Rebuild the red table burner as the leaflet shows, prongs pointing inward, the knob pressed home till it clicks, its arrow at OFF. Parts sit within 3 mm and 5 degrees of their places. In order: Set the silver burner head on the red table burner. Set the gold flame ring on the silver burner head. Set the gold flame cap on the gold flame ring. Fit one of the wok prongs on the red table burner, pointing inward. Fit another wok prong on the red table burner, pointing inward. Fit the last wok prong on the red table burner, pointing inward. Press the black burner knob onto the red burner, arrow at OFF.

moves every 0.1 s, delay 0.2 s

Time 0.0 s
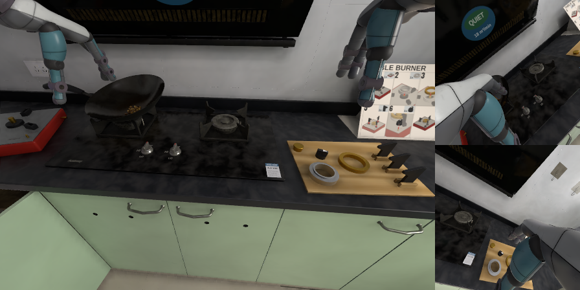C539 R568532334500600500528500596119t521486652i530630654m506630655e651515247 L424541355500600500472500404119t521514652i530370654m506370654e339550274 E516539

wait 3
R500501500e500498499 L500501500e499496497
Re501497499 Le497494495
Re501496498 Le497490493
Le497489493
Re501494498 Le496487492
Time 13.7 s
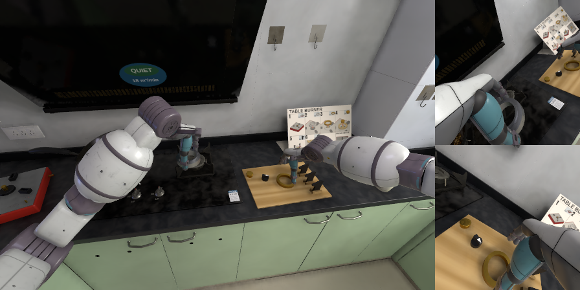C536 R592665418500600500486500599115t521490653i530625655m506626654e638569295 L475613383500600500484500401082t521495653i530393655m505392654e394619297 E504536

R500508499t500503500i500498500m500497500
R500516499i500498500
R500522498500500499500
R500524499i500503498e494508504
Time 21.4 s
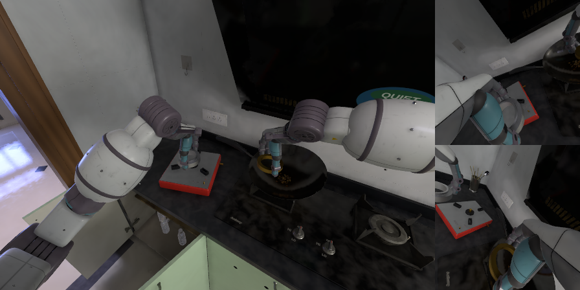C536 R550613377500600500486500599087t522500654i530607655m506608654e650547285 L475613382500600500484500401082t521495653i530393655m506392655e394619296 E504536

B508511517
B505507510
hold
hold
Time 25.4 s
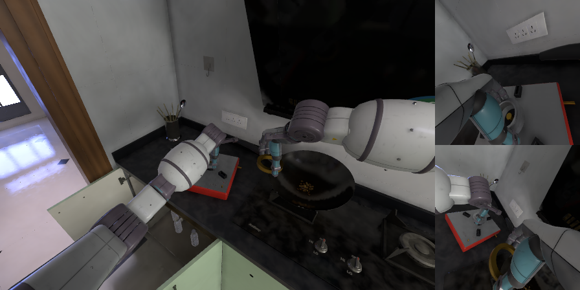C536 R550613377500600500486500599087t521500654i530607655m506608655e649547286 L493661433499600500530500405082t521495653i529393655m506392655e437621312 E504536

L500504500
L500504500
L500504500
L500505499
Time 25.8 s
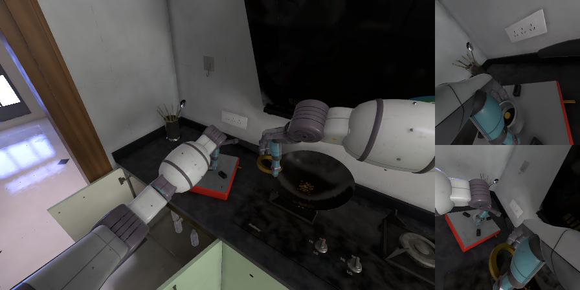C536 R550613377500600500486500599087t521500654i530607655m506608655e649547286 L493663433499600500530500405082t521495653i529393655m506392655e437621312 E504536

L500505499
L500505499
L500504500
L500505500
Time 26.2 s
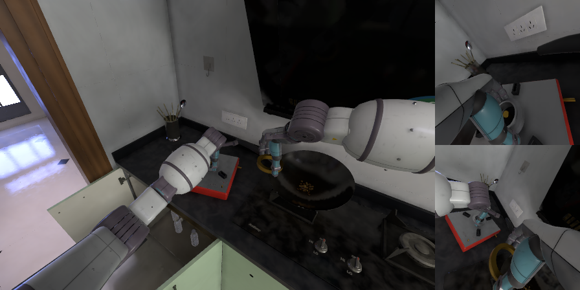C536 R550613377500600500486500599087t521500654i530607655m506608655e649547286 L493665433498600500530500405082t521495653i529393655m506392655e437622311 E504536

L500505500
L500505500
L500504500
L500504499
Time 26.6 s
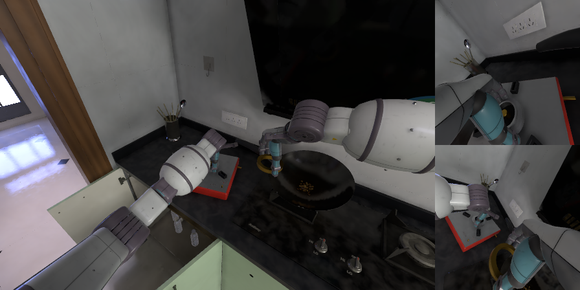C536 R550613377500600500486500599087t521500654i530607655m506608655e649547286 L493668433498600500530500405082t521495653i529393655m506392655e438622311 E504536

L500503499e498499501
hold
L500499500t502485500
hold
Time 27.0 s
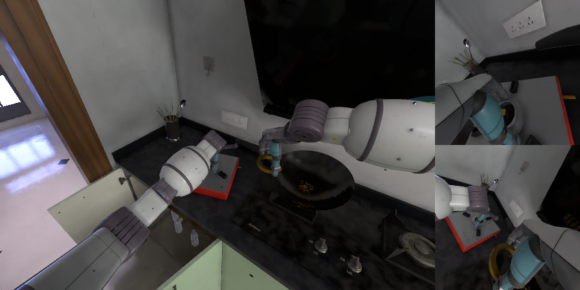C536 R550613377500600500486500599087t521500654i530607655m506608655e649547286 L493669433498600500530501405082t521495653i529392655m506391655e437622311 E504536

hold
hold
hold
hold
Lt500489501i500507500m500504500
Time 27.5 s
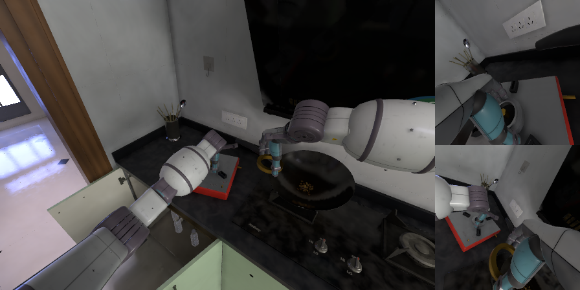C536 R550613377500600500486500599087t521500654i530607655m506608655e649547286 L493668433499600500530500405085t522496653i530392655m506391655e437622311 E504536

Lt500496500i500502500m500501500
Lt500501500i500499500m500499500
L500498500
L500490499i500499500m500499500
L500481498500501500500t500498500i500501500m500501500
L498470491500507500500t500491500i500505500m500503499
R499499501 L495466481500515500500t500486500i500509500m500505499
R493502506500499500500 L491468465500521500500t499500500i500501500m500501500
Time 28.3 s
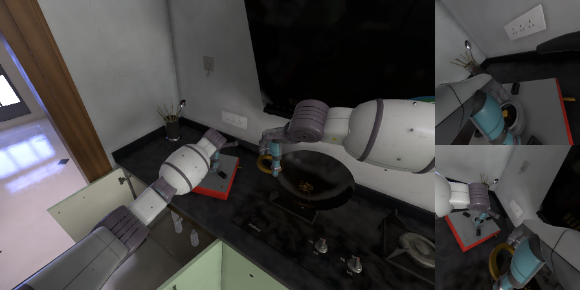C536 R550613377500600500486500599087t521500654i530607655m506608655e649547286 L493663432499600500528501404084t522495653i530391655m506391655e434621311 E504536

R486506514500498500500 L488475451499524500500t499502500i500501500m500503501
R477512524500497499500 L486482443499525500500t499500500i500503500m500506501
R472515533500497499500 L486486442499525499500t500493500i500508500m500509500
R466518539500497500500 L487488442498524499500t500490500i500510500m500510500
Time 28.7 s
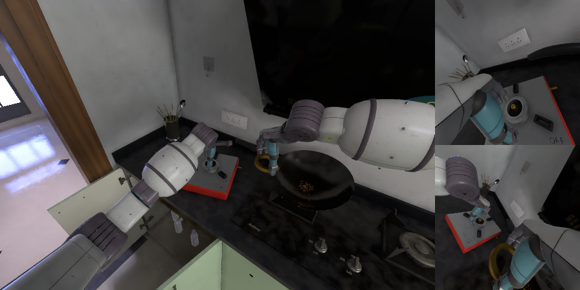C536 R547615382499600500484500599087t521500654i530607655m506608655e644549292 L490651417498600502499502400074t521490654i530396655m506395655e415625302 E504536

R463520542501497500500 L487488441498523499500t500489500i500510500m500510500e450497473
R462521542 L487488441498523499500t500490500i500510500m500511500
R461521541501498500500 L486489440497523499500t500490500i500510500m500511500
R460523539501497500500 L486489440497522499500t500490500i500506500m500506500
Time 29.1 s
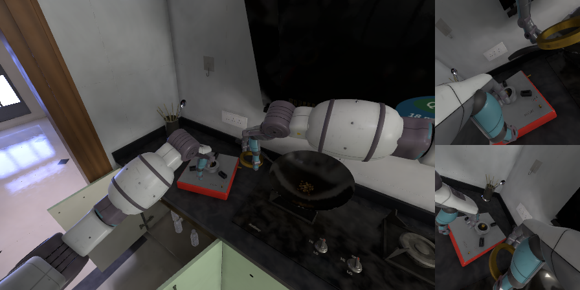C536 R531624400500600499480501598087t521500654i530607655m506608655e628553306 L484645389499600503461502408047t521477654i530410655m506410655e394625289 E504536

R459524539502497500500 L487489440498522500500t500490500i500506500m500506500
R459524538502497500500e451513526 L487489440498522500500t500497499i500504499m500503499
R459525536e448514523 L487489440498522499500t501492497i500509498m500506498
R459527535502498500500e447517520 L487488441498522499500t500498500i500501500m500501500
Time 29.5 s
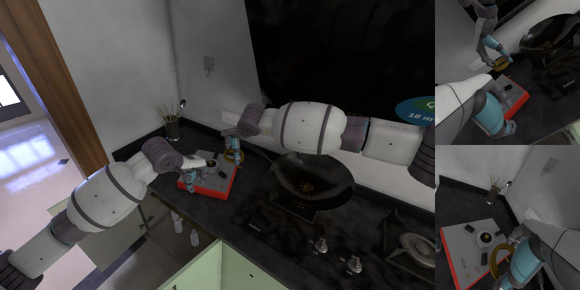C536 R514635416500600499475501597087t521500654i530607655m506608655e608559319 L478640365499600502435501424027t521466653i530419655m506418655e376621278 E504536

R460529532502497500500e446519517 L488489441498522499500t500497500i500501500m500501500
R466532527501497500500 L489489446497522500500t500493499i500503499m500502500
R473531522501498500500 L490488454497520500500t500501500i500498500m500499500
R484527514502499500500 L493489467498516499500i500497501
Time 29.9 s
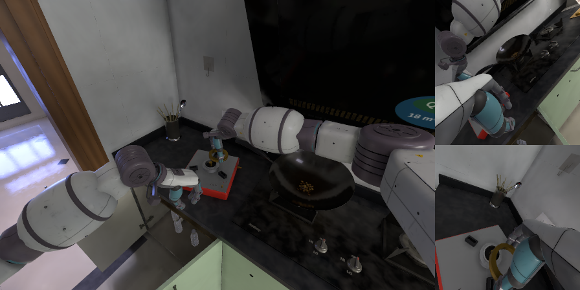C536 R498647429501600499472501596087t521500654i530607655m506608655e586567326 L474635341499600502414500448019t522461652i530423654m506421654e362612267 E504536

R493521507502499500500 L496492478498512499500
R499510503 L499495489498507500500
hold
hold
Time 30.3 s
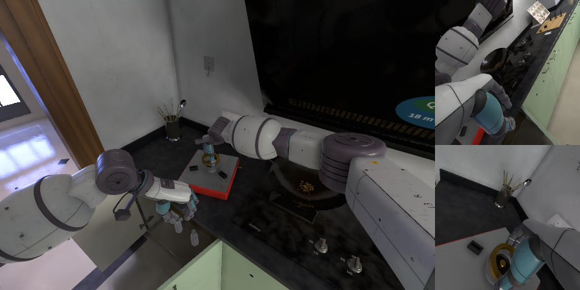C536 R493656433501600500470501595087t521500654i530607655m506608655e577572327 L472631331500600501406500465024t522464653i530420655m506419654e356607264 E504536

R500500499
hold
hold
R500500500 L500499500
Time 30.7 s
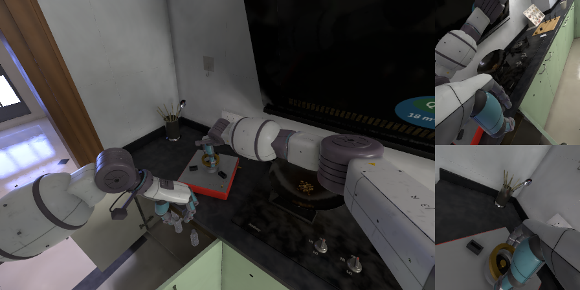C536 R493657433501600500470500595087t521500654i530607655m506608655e577572327 L472632331500600500406500465024t522464653i530420655m506419654e356607264 E504536

R500501500
R500503500501500499500
R499503500
R499503500501500499500
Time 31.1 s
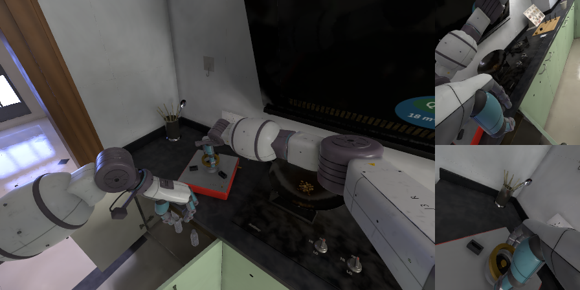C536 R493657433501600500470500595087t521500654i530607655m506608655e576573327 L472631331500600500406500465024t522464653i530420655m506419654e356607264 E504536

R499503500501500499500
R499503500501500499500
R499504500
R500504500
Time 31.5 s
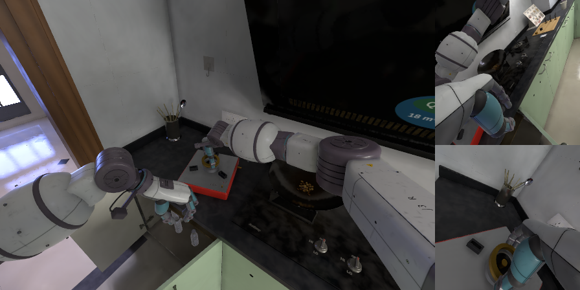C536 R493659433502600502470499595087t521500654i530607655m506608655e575574327 L472631331500600500406500465024t522464653i530420655m506419654e356607264 E504536

R501505500
R501504500
R500504500
R500504500
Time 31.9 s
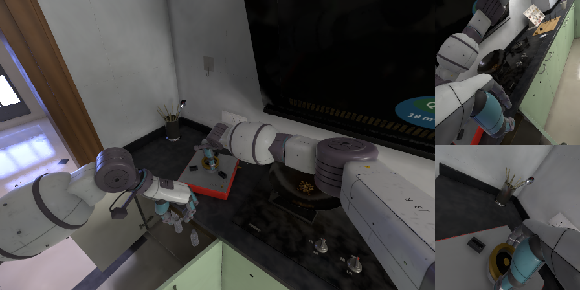C536 R493662433503600502470499595087t521500654i530607655m506608655e575575327 L472631331500600500406500465024t522464653i530420655m506419654e356607264 E504536

R500505500
R500504500
hold
hold
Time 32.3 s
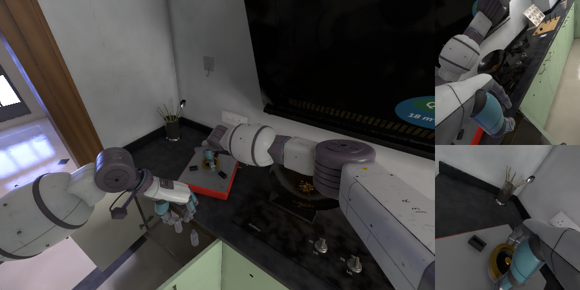C536 R493664434503600502470499595087t521500654i530607655m506608655e574576327 L472631331500600500406500465024t522464653i530420655m506419654e356607264 E504536

R500499500
hold
hold
hold
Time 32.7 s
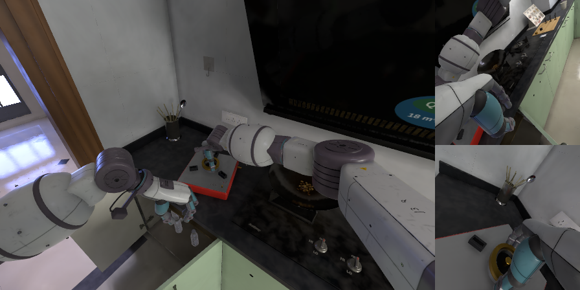C536 R493664434503600502470499595087t521500654i530607655m506608655e574576327 L472632331500600500406500465024t522464653i530420655m506419654e356607264 E504536

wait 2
R500500500t501508501i500494500m500497500
R500499500t500502500i500499500m500499500
Rt500499500i500501500m500501500
R500498500
R500489500i500501500m500501500
R501479499t500499500m500499500
R506464496500503500500t500505501i500496500m500497500
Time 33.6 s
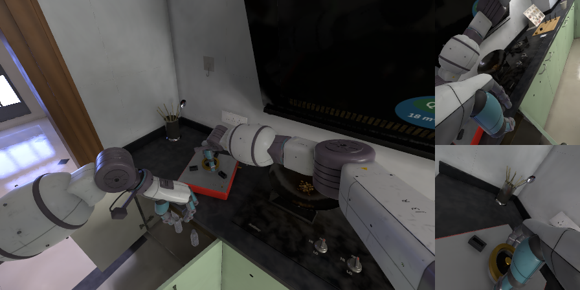C536 R493661433503600502470499595090t521498654i530609655m506609655e575575327 L472631331500600500406500465024t522464653i530420655m506419654e356607264 E504536

R512457490499507500500t501512501i500492500m500495499
R525456481500509500500t500497499i500501500m500499500
R537462472499510500500t500496499i500501500m500497500
R546470466499510500500t500498498i500498499m500494500
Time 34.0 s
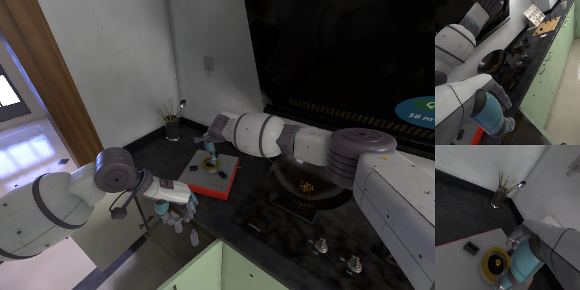C536 R498646430503600503478498598080t522505655i530604655m506606654e586565326 L472631331500600500406500465024t522464653i530420655m506419654e356607264 E504536

R548475463499510500500t500506499i500492499m500491500
R550481462498509500500t500509500i500490500m500495500
R550484462498509500500t500510500i500495500m500495500
R551486462498508500500t500511500i500496500
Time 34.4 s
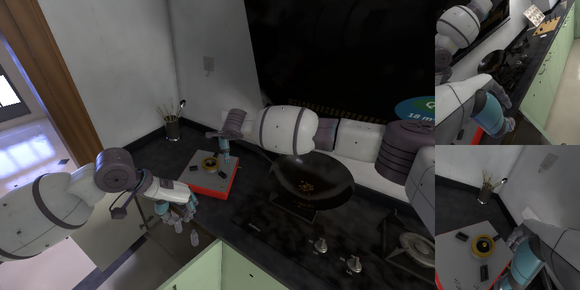C536 R517635415502600502492498600072t521506653i530599654m506598655e609558319 L472631331500600500406500465024t522464653i530420655m506419654e356607264 E504536

R551489461498508500500t500511500
R552491460498508500500t500503500i500496500m500498500
R552491460499508500500t500507499i500493499m500497499
R552492461499507500500t500501500i500501500m500501500
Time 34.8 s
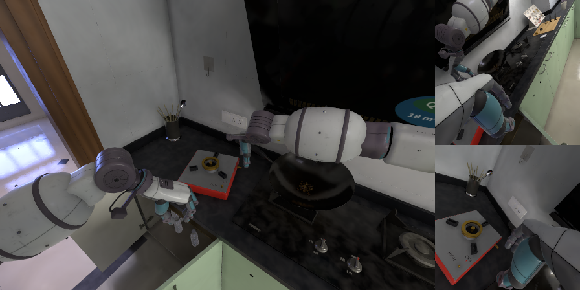C536 R538629399502600502504498600057t522518653i530594654m506595654e630555305 L472631331500600500406500465024t522464653i530420655m506419654e356607264 E504536

R551493461498507500500t500502500i500502500m500501500
R552495461498507499500i500504500
R552495461499508499500i500502500m500501500
R552496461499507500500e535493451
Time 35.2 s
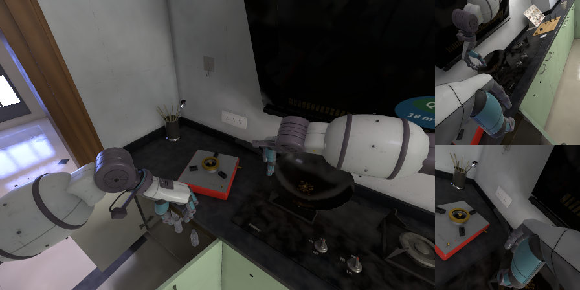C536 R560626382502600502514498599054t522520653i530594654m506595654e647553288 L472631331500600500406500465024t522464653i530420655m506419654e356607264 E504536

R552496460498507500500e533492448
R552497460498507500500e531494446
R552499460499507500500e528496443
R553501461499507500500
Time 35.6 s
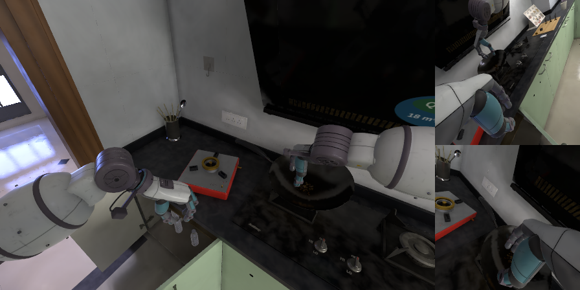C536 R584624364502600501525498597055t522520653i530595654m506595654e662551266 L472632331500600500406500465024t522464653i530420655m506419654e356606264 E504536

R552498462499506500500
R552501461499506500500
R552501461499506500500
R552500462499506500500
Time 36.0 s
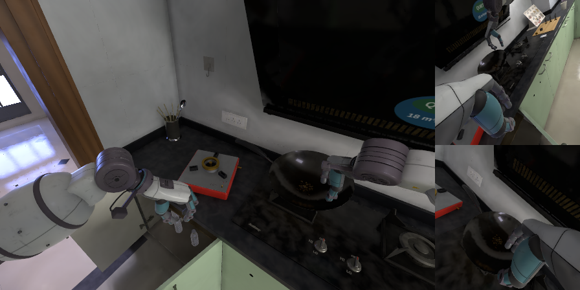C536 R603624350502600501533499594055t522520653i530595654m506595654e671550241 L472632331500600500406500465024t522464653i530420655m506419654e356607264 E504536

R552502462499506500500
R552503462500506500500
R552504462500506500500
R551504462500506500500e497497439
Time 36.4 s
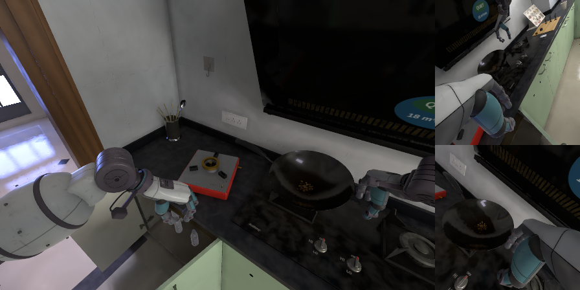C536 R628625332502600501542499591055t522520653i530595654m506595654e675548213 L472632331500600500406500465024t522464653i530420655m506419654e356607264 E504536

R551505463499506500500
R551506463500505500500
R552507462500505500500
R553508462500505500500e487495451
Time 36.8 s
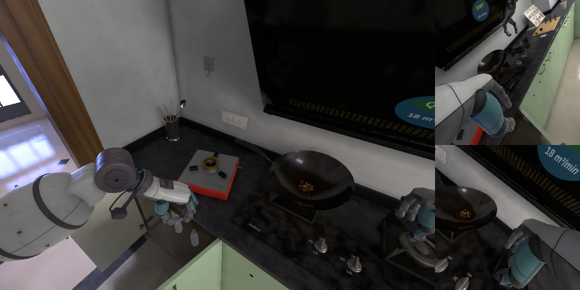C536 R649627316501600500549499587055t522520653i530595654m506595654e672546188 L472631331500600500406500465024t522464653i530420655m506419654e356607264 E504536

R552508463500505500500e486497456
R552509464500505500500e486496460
R552511463500505500500e486494465
R552511464500505500500e486495468
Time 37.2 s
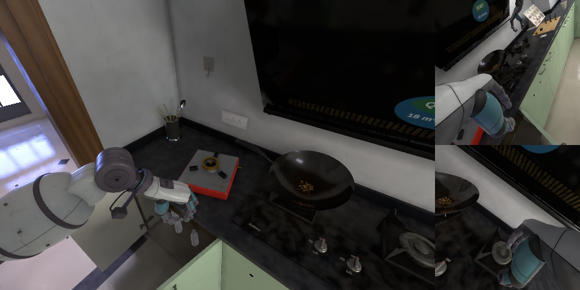C536 R671631300501600500555499584055t522520653i530595654m506595654e667544169 L472632331500600500406500465024t522464653i530420655m506419654e356607264 E504536

R551512463500505500500e487494474
R551514463500505500500e489494478
R551514464500506500500e491494482
R551518464500506500500e493496487
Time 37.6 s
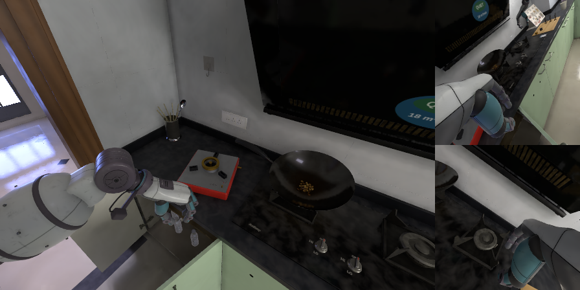C536 R693635285501600500561499580055t522520653i530595654m506595654e661541158 L472631331500600500406500465024t522464653i530420655m506419654e356607264 E504536

R550521464500506500500e495497492
R549522466500506500500e497499495
R548525466500506500500e500501500
R545532468500507500500e502505503
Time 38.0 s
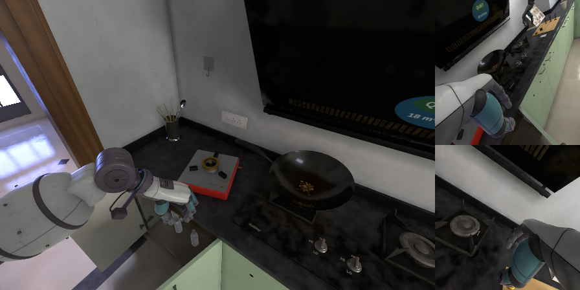C536 R713644270500600500567500574055t522520653i530595654m506596654e659540154 L472631331500600500406500465024t522464653i530420655m506419654e356607264 E504536

R541537471500508499500e505509508
R532539478500508499500e506513510
R522536485500507499500e505516509
R512522492500505499500e503513505
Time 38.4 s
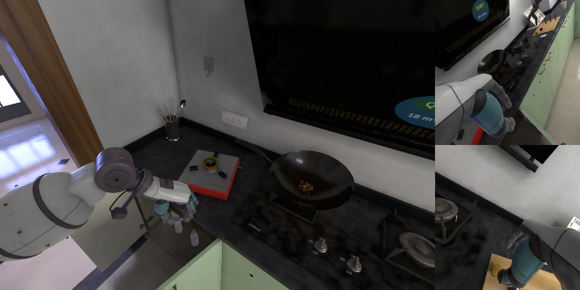C536 R729660258500600500575500566055t522520653i530595654m506596654e661542157 L472631331500600500406500465024t522464653i530420655m506419654e356607264 E504536

R504508497500503499500e500508500
hold
hold
hold
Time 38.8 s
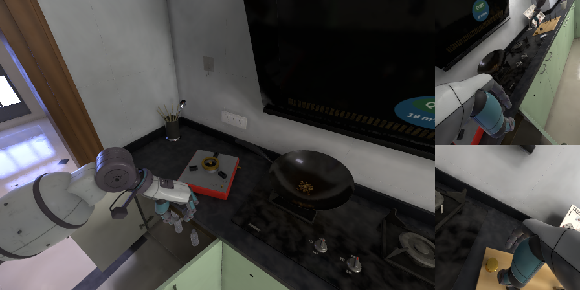C536 R731663257500600500577500563055t522520653i530595654m506596654e662546158 L472632331500600500406500465024t522464653i530420655m506419654e356607264 E504536

hold
R496507505t500502500i500499500m500499500
R492514510i500500501m499500500
R492522511500501501500t500505500i500497500m500499500
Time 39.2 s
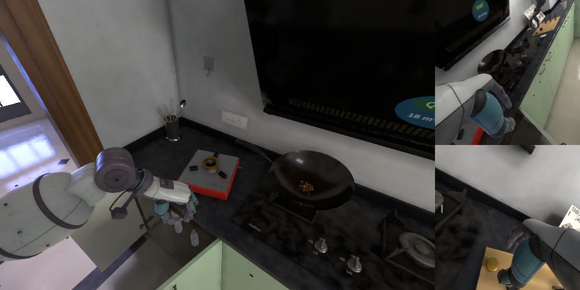C536 R730665258500600500577500564054t522521653i530595654m506595654e662547159 L472631331500600500406500465024t522464653i530420655m506419654e356607264 E504536

R494526507t500502500i500498500m500498500
R497525504t500503500i500498500m500499500e503514508
R499521501t500506499i500496500m500497500
R500516500t500502500i500497500
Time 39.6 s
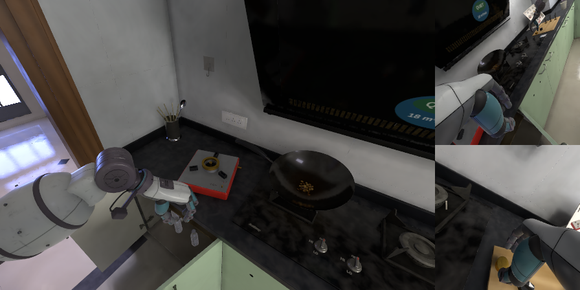C536 R728675261499600500578501563048t522525653i530593655m506594654e664552163 L472631331500600500406500465024t522464653i530420655m506419654e356607264 E504536

R499511500t499504500i500495500m500495500
R500506500t499506500i500493500m500492500
Rt500501500i500491500m500490500
Rt500497500i500490500m500489500
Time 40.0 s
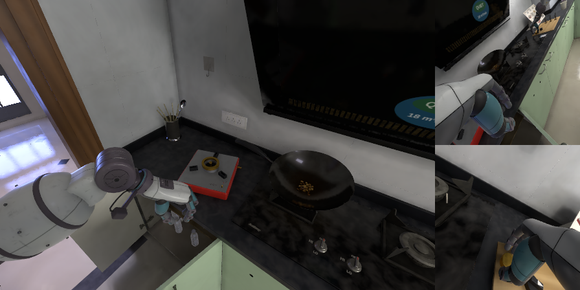C536 R728679261499600500578500563038t521529653i530587655m506588654e665554165 L472631331500600500406500465024t522464653i530420655m506419654e356607264 E504536

Ri500495500m500501500
Rt500501500i500500499m500501500
Rt501508499i500500499m500500499
Rt501510499i500496499m500496499
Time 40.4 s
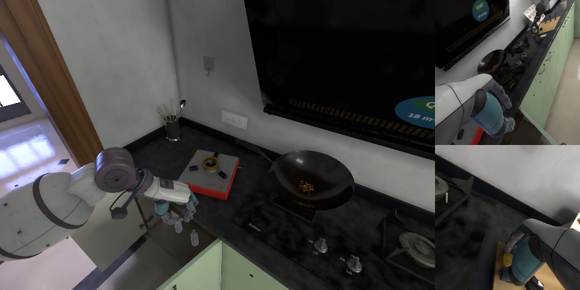C536 R728679261499600500578500563035t521526653i530579654m506583654e665554165 L472631331500600500406500465024t522464653i530420655m506419654e356607264 E504536

Rt500505500i500497500m500498500
Rt500504499i500496499m500498499
Rt500506499i500495499m500498499
hold
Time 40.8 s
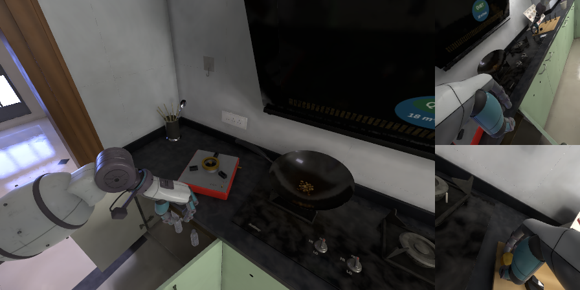C536 R728679261499600500578500563031t522529653i530580654m506582654e665554165 L472631331500600500406500465024t522464653i530420655m506419654e356607264 E504536

Rt500508499i500494499m500497500
R500498500m500496500
R500489500
R499478500
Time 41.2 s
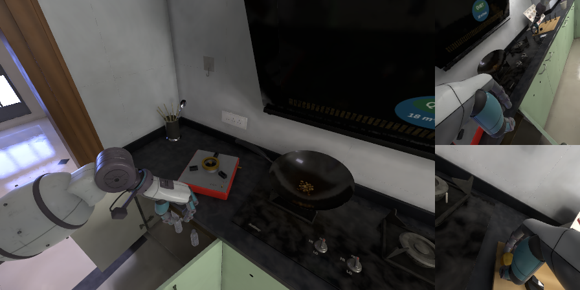C536 R728679261499600500578500563030t521529653i530579655m506581655e665554165 L472631331500600500406500465024t522464653i530420655m506419654e356607264 E504536

R496462502499499499500e494484485
R491451506500498500500t501510498e492482482
R481447513500497500500t501511497i499494498e491482482
R470450520500497500500t501512497i499493498m501496498e492486485
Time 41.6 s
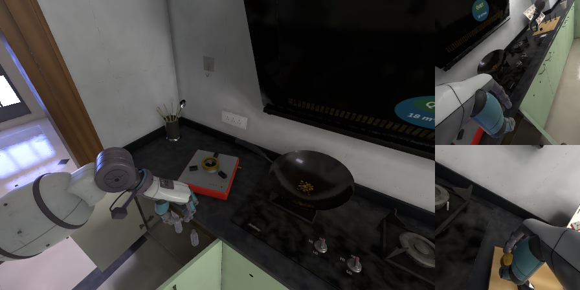C536 R726665262500600500577500564030t521529653i530579655m505581655e662548159 L472631331500600500406500465024t522464653i530420655m506419654e356607264 E504536

R461455528500496500500t501512498e495492490
R456462531500496501500e498496496
R452470534499496501500e502499503
R450475535499497501500e504502508
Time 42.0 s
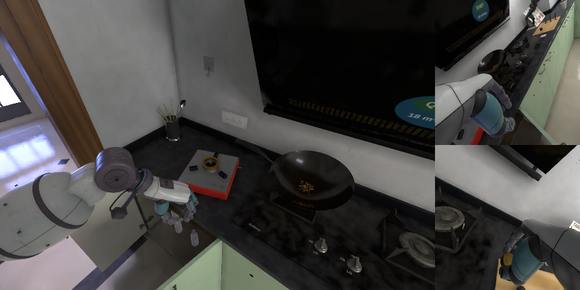C536 R709645274500600500573500568030t521530653i530579654m506581654e660545154 L472632331500600500406500465024t522464653i530420655m506419654e356607265 E504536

R449477537500497500500e507503513
R448481537500497500500e509503518
R448482537500497501500e511503523
R447486536499497501500e513504528
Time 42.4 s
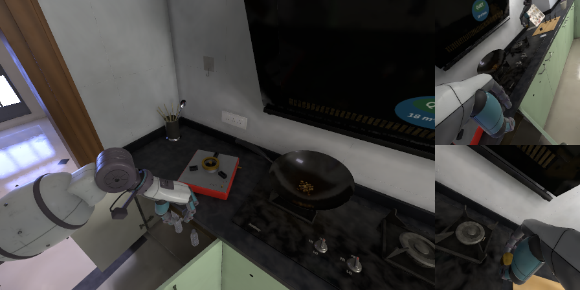C536 R690636287501600500571499570030t521530653i530579654m506581654e662546159 L472631331500600500406500465024t522464653i530420655m506419654e356607265 E504536

R447487537500497500500e514504532
R447489538500497500500e515504538
R447491537500497501500e514504543
R447490538500497500500e514504548
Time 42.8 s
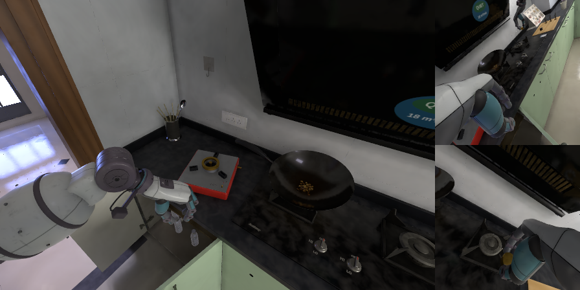C536 R668631302500600500568500573030t521530653i530579654m506581654e668547172 L472632331500600500406500465024t522464653i530420655m506419654e356607265 E504536

R446491537500497500500
R446491538500497500500
R447496537499497501500
R446495538500497501500
